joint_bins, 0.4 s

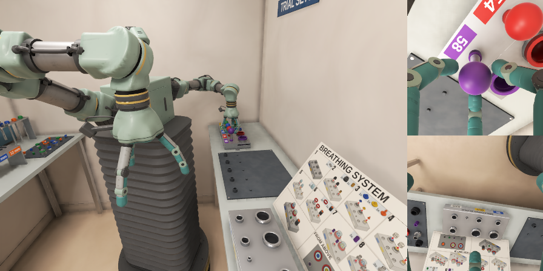R joints 5 121 3 110 -91 104 76, 329 -462 337, 0 0 -100, 0 100 0, 142, tips 0 -82 147, 71 41 147, -71 41 147. L joints 63 81 -69 127 -131 106 101, 339 398 103, 0 1 -100, 0 100 1, 45, tips 0 30 146, 27 -15 146, -27 -15 147. Torso joints 366. Base. Camera 578 -784 583, -31 87 -39, 95 31 -5

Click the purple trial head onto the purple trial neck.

128 128 128 128 128 128 128 255 128 128 128 128 128 128 128 128 128 137 129 133 130 131 142 121 82 128 128 128 128 128 128 128 128 128 128 128 128 128
